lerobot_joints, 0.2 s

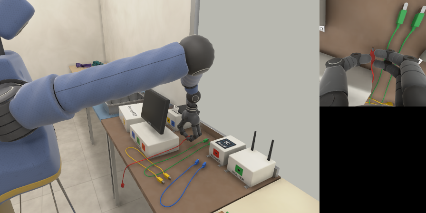R joints 109 23 -125 91 -59 20 -127, 841 -111 42, -3 7 -100, 24 -97 -8, 5, tips 0 -15 157, 15 13 160, -15 13 160. Torso joints 636. Base. Camera 160 -928 658, 48 80 -37, 86 -52 0
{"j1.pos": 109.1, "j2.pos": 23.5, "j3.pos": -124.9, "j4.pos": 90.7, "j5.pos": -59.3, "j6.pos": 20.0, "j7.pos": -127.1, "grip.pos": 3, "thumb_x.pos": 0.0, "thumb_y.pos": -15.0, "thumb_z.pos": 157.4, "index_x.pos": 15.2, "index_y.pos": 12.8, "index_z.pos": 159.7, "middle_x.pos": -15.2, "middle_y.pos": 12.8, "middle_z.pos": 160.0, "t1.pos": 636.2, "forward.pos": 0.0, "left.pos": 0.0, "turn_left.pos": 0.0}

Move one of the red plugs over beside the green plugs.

{"j1.pos": 107.3, "j2.pos": 22.4, "j3.pos": -125.0, "j4.pos": 89.4, "j5.pos": -57.9, "j6.pos": 19.0, "j7.pos": -128.3, "grip.pos": 0, "thumb_x.pos": 0.0, "thumb_y.pos": -10.3, "thumb_z.pos": 154.8, "index_x.pos": 15.2, "index_y.pos": 8.5, "index_z.pos": 157.3, "middle_x.pos": -15.2, "middle_y.pos": 5.9, "middle_z.pos": 156.1, "t1.pos": 636.2, "forward.pos": 0.0, "left.pos": 0.0, "turn_left.pos": 0.0}
